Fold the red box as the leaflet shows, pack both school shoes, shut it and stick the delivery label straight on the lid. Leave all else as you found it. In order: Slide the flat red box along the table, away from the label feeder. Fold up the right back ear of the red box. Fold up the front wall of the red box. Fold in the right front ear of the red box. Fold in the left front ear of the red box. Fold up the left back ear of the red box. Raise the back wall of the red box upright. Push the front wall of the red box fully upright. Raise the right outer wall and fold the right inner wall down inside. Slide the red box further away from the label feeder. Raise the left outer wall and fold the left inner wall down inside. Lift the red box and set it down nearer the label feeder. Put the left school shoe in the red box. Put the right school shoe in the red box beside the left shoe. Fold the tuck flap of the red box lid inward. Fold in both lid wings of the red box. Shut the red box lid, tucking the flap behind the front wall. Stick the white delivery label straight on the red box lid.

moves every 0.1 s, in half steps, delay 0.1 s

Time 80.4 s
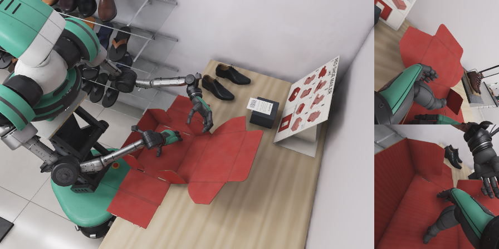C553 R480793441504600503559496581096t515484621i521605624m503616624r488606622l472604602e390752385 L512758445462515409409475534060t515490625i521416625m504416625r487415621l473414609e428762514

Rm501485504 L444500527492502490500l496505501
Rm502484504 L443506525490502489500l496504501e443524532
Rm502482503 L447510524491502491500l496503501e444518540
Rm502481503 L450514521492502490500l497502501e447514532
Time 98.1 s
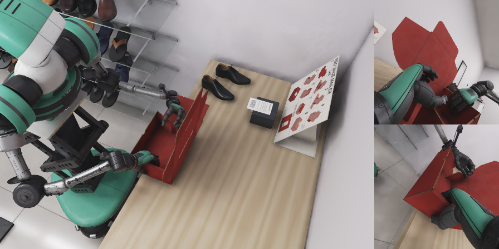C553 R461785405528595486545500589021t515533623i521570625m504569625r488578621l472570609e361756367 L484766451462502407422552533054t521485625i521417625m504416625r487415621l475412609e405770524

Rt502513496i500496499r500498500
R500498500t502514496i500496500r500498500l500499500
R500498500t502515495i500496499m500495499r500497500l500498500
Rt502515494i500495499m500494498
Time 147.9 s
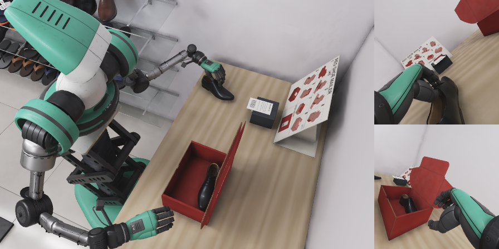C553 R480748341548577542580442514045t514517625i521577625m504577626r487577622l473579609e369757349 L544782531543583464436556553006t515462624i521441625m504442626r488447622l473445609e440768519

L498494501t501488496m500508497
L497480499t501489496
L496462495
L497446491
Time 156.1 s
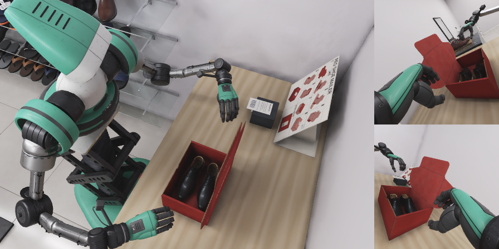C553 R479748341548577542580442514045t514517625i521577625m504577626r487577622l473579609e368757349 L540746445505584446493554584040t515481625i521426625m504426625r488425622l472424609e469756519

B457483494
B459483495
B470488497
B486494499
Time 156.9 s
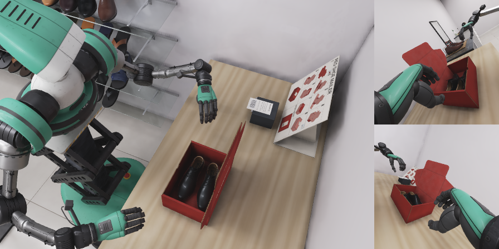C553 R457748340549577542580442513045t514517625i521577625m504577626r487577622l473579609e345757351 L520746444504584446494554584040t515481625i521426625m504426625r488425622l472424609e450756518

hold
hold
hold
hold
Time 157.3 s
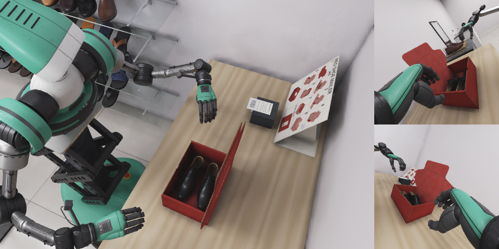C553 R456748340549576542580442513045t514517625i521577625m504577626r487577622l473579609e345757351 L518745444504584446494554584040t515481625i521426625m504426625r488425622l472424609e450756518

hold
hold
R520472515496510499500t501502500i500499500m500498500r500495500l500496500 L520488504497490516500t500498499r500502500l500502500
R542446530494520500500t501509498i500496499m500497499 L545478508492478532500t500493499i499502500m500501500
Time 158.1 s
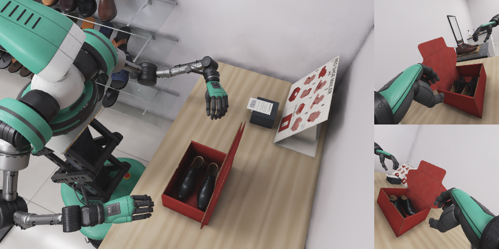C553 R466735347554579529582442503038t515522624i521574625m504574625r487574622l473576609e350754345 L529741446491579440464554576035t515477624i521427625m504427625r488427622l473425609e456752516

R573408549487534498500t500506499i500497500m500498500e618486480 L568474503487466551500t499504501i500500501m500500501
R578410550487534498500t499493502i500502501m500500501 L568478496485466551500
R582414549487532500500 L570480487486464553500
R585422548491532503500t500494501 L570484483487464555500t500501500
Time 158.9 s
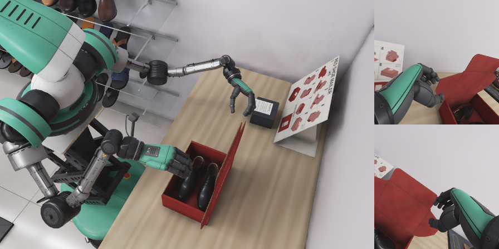C553 R499703365555583493580445476036t515522624i521572625m504572626r487573622l473575609e402739345 L556731441475550417408515537035t515478624i521428626m504428626r488427622l473425609e469741506

R620460538496524520500e604382554 L528494491494484521500
R609474531497520518500e572380539
R583492515499514511500e544414530
R556512504
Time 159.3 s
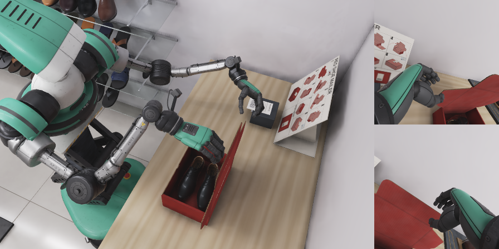C553 R522695373541590483582456464036t515522624i521572625m504572626r487573622l473575609e424716356 L563730439477542412403500526035t515478624i521428626m504428626r488427622l473425609e472738503

R535534497
R522544491500500500500
R514546491
R509540491
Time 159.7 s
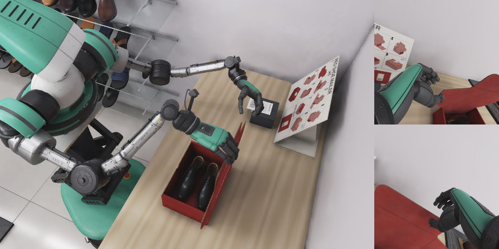C553 R531700373538591482582458461036t515522624i521572625m504572626r487573622l473575609e427713359 L562730439477542412403500526035t515478624i521428626m504428626r488427622l473425609e471738503

R504524494
hold
hold
hold
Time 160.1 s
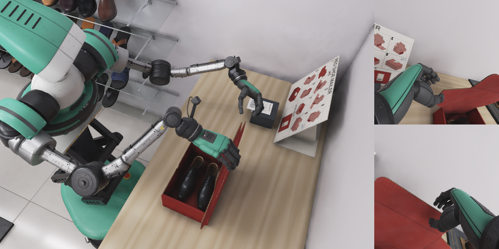C553 R532705371538591482582457461036t515522624i521572625m504572626r487573622l473575609e426716359 L562729439477542412403501526035t515478624i521428626m504428626r488427622l473425609e471738503

hold
R500504500t500505500i500495500m500494500r500494500l500495500
R503506501
Rt500505500i500494500m500494500r500494500l500495500
Rt500504500i500494500m500494500r500494500l500495500
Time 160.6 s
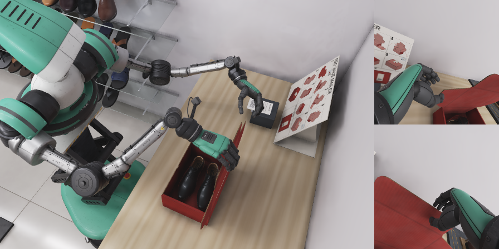C553 R533706371538591482582458461027t515526624i521568626m504567626r487568622l473571609e426716359 L562730439477542412403501526035t515478624i521428626m504428626r488427622l473425609e471738503

R498500501t500504500i500494500m500494500r500494500l500495500
Rt500504500i500494500m500494500r500494500l500495500
Rt500504500i500494500m500494500r500494500l500495500
Rt500504500i500494500m500494500r500494500l500495500
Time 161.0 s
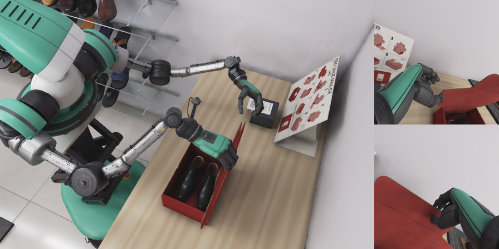C553 R533706372538591482582458461015t515530624i521561626m504560626r487561622l473565609e426716359 L562730439477542412403501526035t515478624i521428626m504428626r488427622l473425609e471738503

Rt500505500i500494500m500494500r500494500l500495500
Rt500505500i500494500m500494500r500494500l500495500
Rt500505500i500494500r500495500l500495500
R496500501498498494500t500502499i500498499m500499499r500495499l500494500
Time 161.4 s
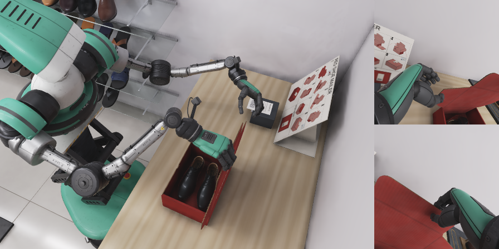C553 R533706372538591482582458461004t515534625i521554626m504552626r487554622l473559609e426716359 L562730439477542412403501526035t515478624i521428626m504428626r488427622l473425609e471738503

R476508510488500477500t500508497i499496498m500499498r500497499l500499500
R454518521479500454500t501516495i499492496m500497498l500499500
R444530527475500445500t502521493i499492496r500499499
R446544527475498445500t502520493i500492496m500497499l500499500e426582461
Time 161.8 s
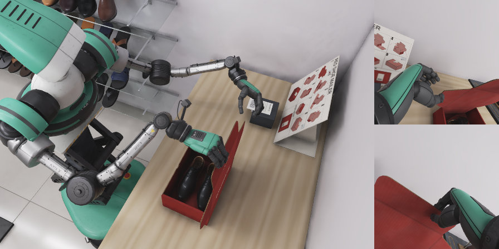C553 R527706374556579474571438466002t515534625i521552626m504550624r487551622l473557609e421724355 L562729439477542412403501526035t515478624i521428626m504428626r488427622l473425609e471738503

R456560521474498447500t502518494i500492496e427574471
R466570518474498447500i499492495r501498499l500498499e431570483 L504502499501500502500
R478576511476498447500e440564497
R488580508476498447500t502513495i499493496m501494497e452554508
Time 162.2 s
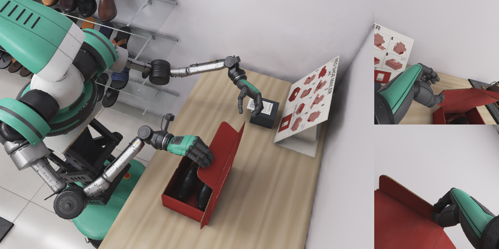C553 R519714377580547462543412480000t515539623i521552626m504552625r487552622l473555609e407738349 L562729439477542412403500526035t515478624i521428626m504428626r488427622l473425609e471738503

R499582503477500449500e472540516
R505576503478498453500
R507552502485498469500
R505528503494498487500 L502502499
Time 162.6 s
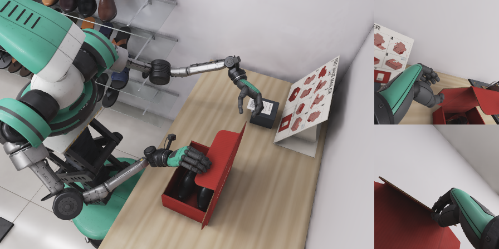C553 R519726377590511457510401495000t515538624i521553625m504553625r487552622l473554609e401747351 L562729439477542412403500526035t515478624i521428626m504428626r488427622l473425609e472738503

hold
hold
R505510503501498504500t501513495m500490495r500498499
hold
hold
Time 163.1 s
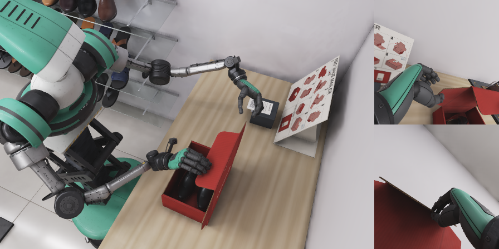C553 R519727377590507457506400497001t515538624i521553625m504554625r487552622l473554609e401747352 L562729439477542412403500526035t515478624i521428626m504428626r488427622l473425609e472738503

R503508503t501507498i500495498m501495498r500499500
Rt501500500i501500500m501500500r501500500
R503506503t501499500i500501500m501501500r500501500l500501500
R503506503t500498500i500501500m500502500r500502500l500502500
Rt500498500i499501500m500502500r500502500l500503500
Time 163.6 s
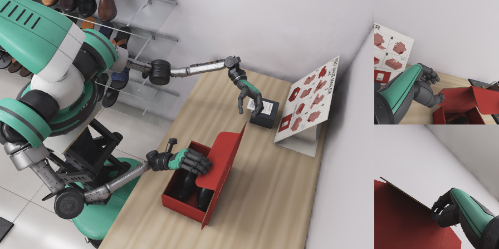C553 R519727377590508457507400497004t515536624i521555626m504555626r487553622l473554609e401747352 L562730439477542412403500526035t515478624i521428626m504428626r488427622l473425609e472738503

Rt500497500i500502500m500502500r500502500l500504500
R503498501t500492500i500512499m500510499r500510499l500508500
R503492501t500486500i500516499m500518499r500517499l499514501
R499484503501498502500i500517497m500516498r501516499l500512501
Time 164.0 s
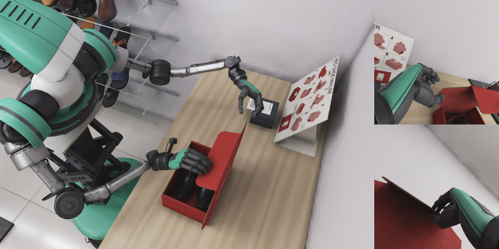C553 R519727377590508458508400497013t515533624i521561626m504560626r487559622l473560609e401747352 L562729439477542412403500526035t515478624i521428626m504428626r488427622l473425609e472738503

R488476502504498507500t500494501i500512498m501512499r502512498l500510500
R460458499514496523500i500503499m500501500r502508498
R432440497526490540500i500497501m500496501r500500501l500503500e452488451
R418436489533484548500i500495502r499496501e448472437
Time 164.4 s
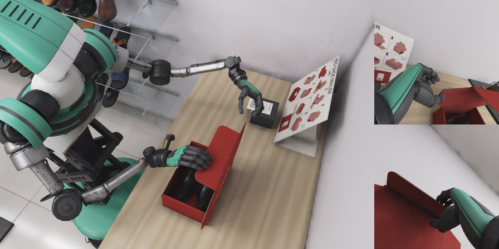C553 R517723378590516459514401493041t515521625i521578624m504577624r489577620l473574609e399747350 L563730439477542412403500526035t515478624i521428626m504428626r488427622l473425609e472738503

R422448475536480551500i500496501r499495501l499500500e453456434
R440472453537478549500l500499500e446448432
R455492435539478542500e433440432
R470508415542478537500
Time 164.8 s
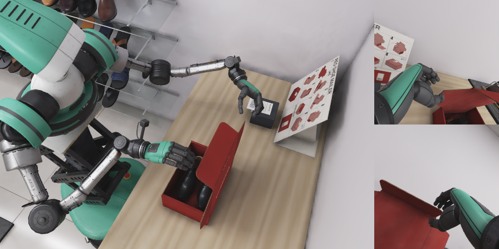C553 R501714374582553479548416475035t515522625i521572625m504572625r488573621l472575609e388739337 L562730439477542412403500526035t515478624i521428626m504428626r488427622l473425609e472738503

R477514404543478534500
R484518400547480533500
R490520400548484530500
R500522399551488527500
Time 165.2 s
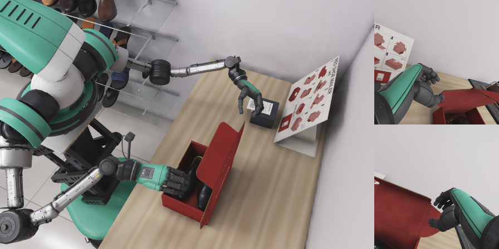C553 R496717357568572510570439463035t515522625i521572625m504572625r488573621l473575609e373727326 L562730439477542412403500526035t515478624i521428626m504428626r488427622l473425609e472738503

R508526396554492524500
R515526400556496522500
R521528411556498517500
R530532433560502510500
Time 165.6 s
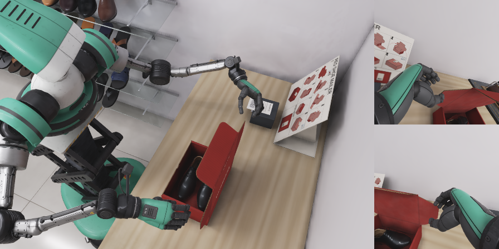C553 R496722337554573541581468451035t515522625i521572625m504572625r488573621l473575609e369720323 L562730439477542412403500526035t515478624i521428626m504428626r488427622l473425609e471738503

R535534454560506503500
R537536473556512498500
R534530482549514494500
R522520491530510496500
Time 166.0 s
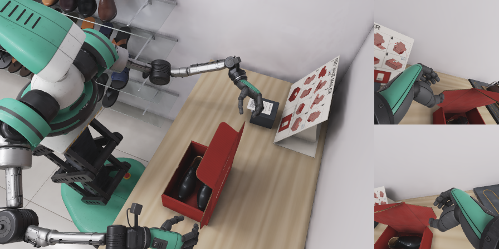C553 R503727327553553566580493441035t515522625i521572625m504572625r488573621l473575609e376725326 L563730439477542412403500526035t515478624i521428626m504428626r488427622l473425609e471738503

R508508497512504498500
R500498500
R498498501500500500500
hold
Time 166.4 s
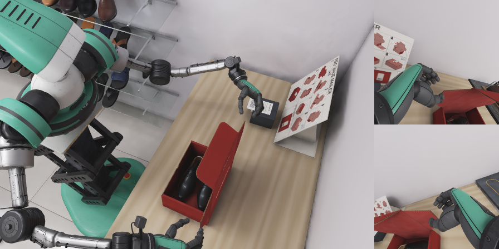C553 R506730326557542570578500437035t515522625i521572625m504572625r488573621l473575609e378728327 L563730439477542412403500526035t515478624i521428626m504428626r488427622l473425609e472738503

hold
R501498502
Re511526513
R501498504e520546527
R501500502e527556535
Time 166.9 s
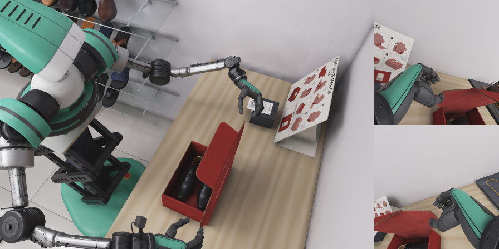C553 R506729326557542570578500437035t515522625i521572625m504572625r488573621l473575609e379729328 L562730439477542412403500526035t515478624i521428626m504428626r488427622l473425609e472738503

Re530550539
R500500500e533550544
Re537546549
R501498502e542542551
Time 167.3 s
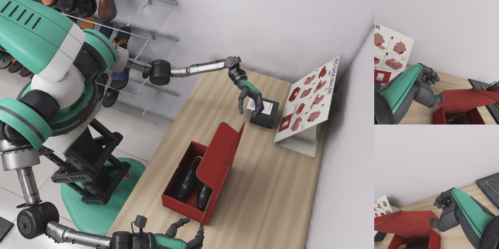C553 R506729326557542570578500437035t515522625i521572625m504572625r488573621l473575609e384740336 L563730439477542412403500526035t515478624i521428626m504428626r488427622l473425609e472738503

Re545536554
Re549530558
R500498500e542520549
Re524510528
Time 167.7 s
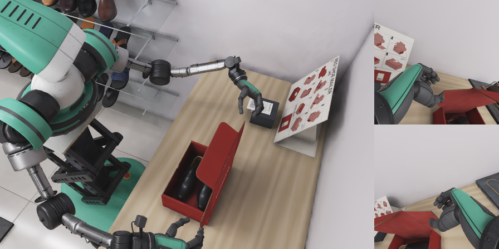C553 R506729326557542570578500437035t515522625i521572625m504572625r488573621l473575609e393748346 L563730439477542412403500526035t515478624i521428626m504428626r488427622l473425609e472738503

R500498500
hold
hold
hold
R510506511499506498500t500503499i500497500m500497500r500497500l500497500 L494506487500492500500t500497500i500503500m500504500r500504500l500503500
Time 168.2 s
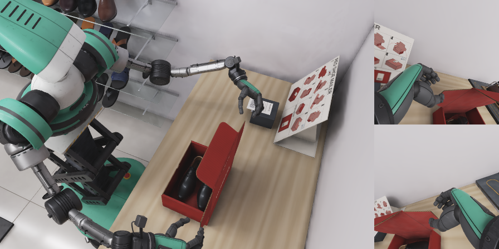C553 R506729326557542570578500437035t515522625i521572625m504572625r488573621l473575609e397749350 L562730439477542412403500526035t515478624i521428626m504428626r488427622l473425609e472738503

R520512523499512498500t500504499i500499500m500499500r500496500l500496500 L487514473500484500500t501494499i500504499m500502499l500504500
R528520533499516498500t500509498i500497499m500498499l500497500 L480522460500478500500t500498500i500503500m500502500r500502500l500502500
R528518533499516498500t500499500i500501500m500501500 L478520459499476498500t500495499i500504499m500502499r500501500l500501500
R525518532500514500500t500504499i500498500m500499500 L479520461499478498500t501490498i500506499m500504500
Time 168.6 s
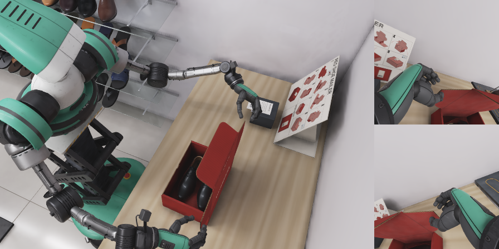C553 R510732329562542566573500432029t515526624i521570625m504570625r488569621l473571609e397752353 L561732434485542411401500517028t515474624i521432625m504430625r488431622l473429609e468743503

R521512527500512500500t501508498i500495500m500497500 L483516468499482498500t500501500i500499500m500501500
R513508515500508500500t501514496i500492498m500495499 L491510480500488500500
Rt500496501i500501500m500501500
R500498500i500503501m500501501
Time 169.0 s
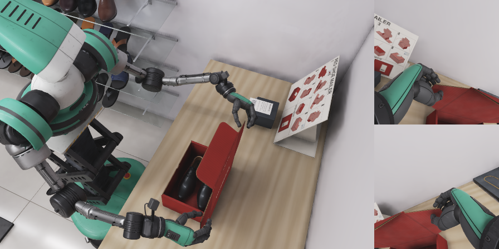C553 R514735334567542561567500426017t516535622i521565624m504567624r488569621l473571609e397754358 L558735428497542409400501504025t515472624i521433625m504432625r488431622l473429609e463750503

hold
hold
R503502503t500503501i500496500m500495500r500496500l500495500 L499500496t500496500i500505500m500505500r500505500l500505500
R506504504i500495500m500495500 L499502492
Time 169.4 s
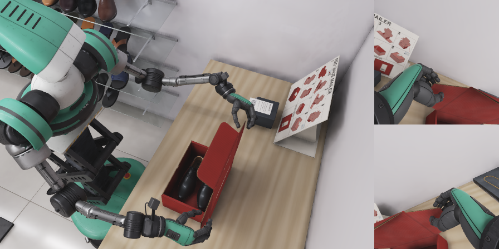C553 R514735334567542561567500426027t515526624i521568625m504569625r488569621l473571609e397754358 L558736428497542409400501503028t515475624i521432625m504432625r488431622l473429609e462750503

R506502504t500504500i500495500m500495500r500496500l500495500 Li500505500m500505500r500505500l500505500
Rt500505500i500495500m500495500r500496500l500495500 Lt500497500i500505500m500505500r500505500l500505500
Rt500505500i500495500m500495500r500496500l500495500 Lt500497500i500505500m500505500r500505500l500505500
R498500501i500495500m500494500r500496500l500495500 Lt500497500i500505500m500505500r500505500l500505500
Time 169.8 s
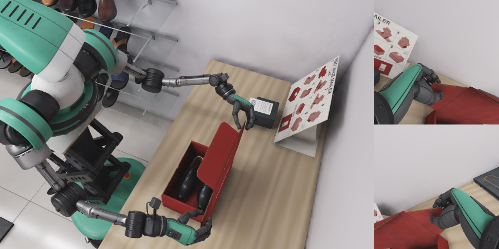C553 R515735335567542561567500426017t515531624i521562625m504562626r488564621l473565609e398754358 L558736426497542409400501504018t515471624i521438625m504438625r488437622l472435609e462750502

Rt500505500i500495500m500494500r500496500l500495500 Lt500497500i500505500m500505500r500505500l500505500
Rt499505500i500495500m500494500r500496500l500495500 Lt500497500i500505500m500505500r500505500l500505500
Rt499505500i500495500m500494500r500496500l500495500 Lt500496500i500505500m500505500r500506500l500505500
R498500501500504500500t500500499i500494500r500501500l500495500 L496500501500498500500t500496500i500506500m500505500r500501500l500506500
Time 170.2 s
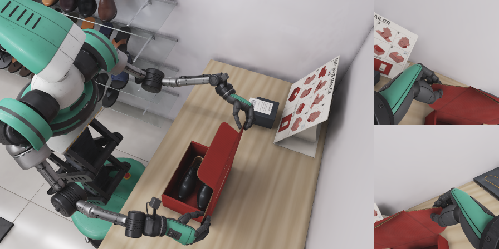C553 R515735335567542561567500426005t515536625i521556626m504555626r488559622l473558609e398754358 L558736427497542409400501504008t515467624i521444626m504444625r488443622l472441609e463750502

R490500508500514500500t501508497i500497498m500498498r500499500l500494500 L486502503500486500500t500495498i500503498m500501499r500502499l500506500
R480500517500526500500t502520492i499492496m500496497r500498499e472528522 L474502504500474500500t501484494i499508496m500502498r501504498
R473500526499536498500t503531486i499489493m501493495r500496499l501498499e463534527 L464502506500464500500t503474489i499511494m500505496r501506498
R470500529499540498500t503531485i499488494m501492495l501496499e462534532 L460500507498458501500t503474488i499512494m500507496r501506497
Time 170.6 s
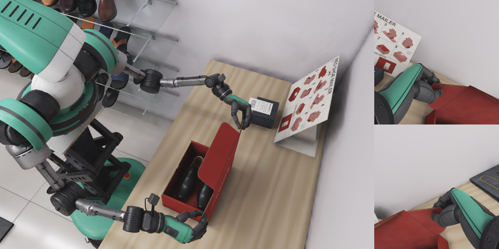C553 R513735336573542554560499420001t515537624i521551624m504554626r488558622l472554610e395757361 L556736427505543410400501495001t516464623i521450624m504447625r487444622l472448609e459753503

R473502532501542497500t503529486m501491495r501496498e468530532 L459500503498456501500t503474489i499513494m500509496l501503499
R473502534503542497500l502496498e473524528 L460500501498456501500m501509496r501507497
R476502542503544497500l502495498e482520529 L456502494498456501500r501506497
R478502547503544497500r500497499e492514532 L452502489498456501500t503474488e453528459
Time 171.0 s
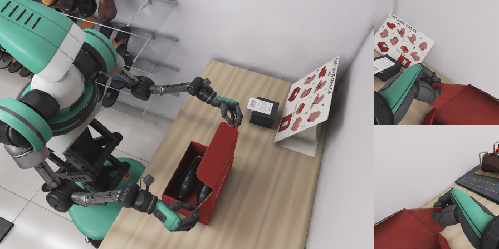C553 R508736340585542531535498406000t515539624i521551624m505554625r488558621l472553610e388763366 L549736428531542415406501467000t516462623i524451624m504448625r488444622l472450609e448762499

R482502548503542497500t503528487i499487494l503497499e501510529 L453502484498458501500e466518473
R487500542503536497500e508504525 L459500484498464501500e479510480
R492500528503522497500e507502515 L475500487498478501500i494513493r500504498e489506485
hold
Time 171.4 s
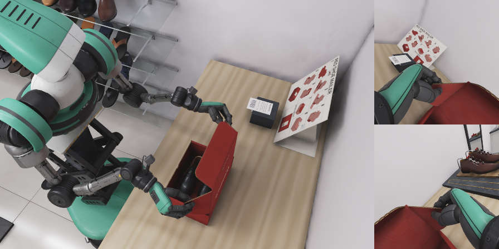C553 R504736348591542506507498400000t516540624i520552624m505554625r488556621l471551609e387765371 L541737427554541426419501441000t516462623i525451624m505448625r488446621l473451609e440766493

L496498495500498500500
hold
Rm500491495l504500499 Li493514493r500502499
R501498502
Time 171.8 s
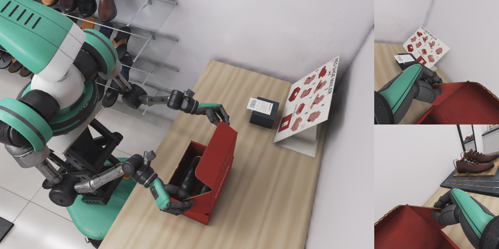C553 R504736349591541503504499400000t516540624i520552624m505553625r488556621l472551609e388765372 L540737426557541429422501438000t517462623i527451624m505449624r488446621l473451609e440767492

R499500511499504498500t502523490i500490496m500492496r500499500e503500501 L492500494500498500500t502479491i495512494m500506497r500502500e501500502
R497502528499510498500t501519492i500492497m499493497l502501500e504498501 L479504486500490500500t503482493i501508497r500502500e501500502
R493504542499514498500t501517493i500493497l502502500e506498500 L465506478499486498500t503484494i503507498m500505498e498500501
R494506551501514497500t501515494m500494497l501503501e508496497 L459510472497486499500t502486495i502506498m500504498l500499500e498500501
